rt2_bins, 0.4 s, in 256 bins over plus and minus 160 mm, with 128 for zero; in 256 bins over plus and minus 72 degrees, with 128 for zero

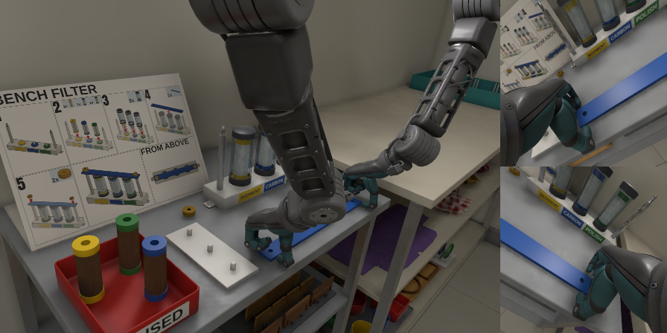R 49 -176 0, 1 0 -100, 100 1 1, 29, tips 16 16 107, 16 77 107, 6 43 74, -10 40 66. L 48 150 -1, -1 -1 -100, -100 0 1, 30, tips 16 -16 107, 16 -78 108, 6 -44 74, -10 -40 66. Base. Camera -324 630 487, 61 -66 -44, -70 -71 9

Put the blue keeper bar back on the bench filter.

0 128 128 126 128 128 128 190 128 132 127 128 123 128 128 128 128 128 128 128 128 128 126 128 128 128 191 128 124 127 128 133 128 128 128 128 128 128 128 128 128 128
